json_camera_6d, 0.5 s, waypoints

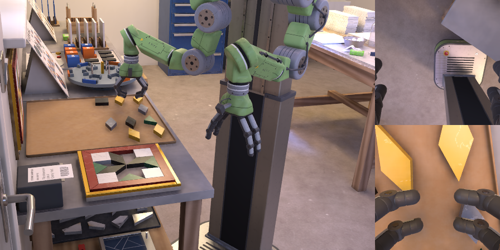R -234 -115 1836, -5 92 39, 100 4 4, 35, tips 19 -26 131, 18 25 131, -18 26 131, -18 -25 131. L 130 47 1277, -5 92 40, -76 -29 59, 126, tips 18 74 147, 18 -74 147, -18 -74 147, -18 74 147. Base. Camera 682, 5 -92 -40
{"right": {"position": [-0.234, -0.115, 1.836], "rotation": [-0.022, -0.389, 0.921, 0.998, 0.042, 0.041], "gripper": 0.035, "thumb": [0.019, -0.026, 0.131], "index": [0.018, 0.025, 0.131], "middle": [-0.018, 0.026, 0.131], "ring": [-0.018, -0.025, 0.131]}, "left": {"position": [0.130, 0.047, 1.277], "rotation": [-0.653, 0.273, -0.706, -0.756, -0.294, 0.585], "gripper": 0.126, "thumb": [0.018, 0.074, 0.147], "index": [0.018, -0.074, 0.147], "middle": [-0.018, -0.074, 0.147], "ring": [-0.018, 0.074, 0.147]}, "base": [0.000, 0.000, 0.000]}

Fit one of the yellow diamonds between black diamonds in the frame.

{"right": {"position": [-0.213, -0.129, 1.909], "rotation": [-0.140, -0.403, 0.904, 0.989, -0.012, 0.148], "gripper": 0.035, "thumb": [0.019, -0.026, 0.131], "index": [0.018, 0.026, 0.131], "middle": [-0.018, 0.026, 0.131], "ring": [-0.018, -0.026, 0.131]}, "left": {"position": [0.129, 0.047, 1.277], "rotation": [-0.653, 0.270, -0.707, -0.756, -0.292, 0.586], "gripper": 0.126, "thumb": [0.018, 0.074, 0.147], "index": [0.018, -0.074, 0.147], "middle": [-0.018, -0.074, 0.147], "ring": [-0.018, 0.074, 0.147]}, "base": [0.001, 0.000, 0.001]}
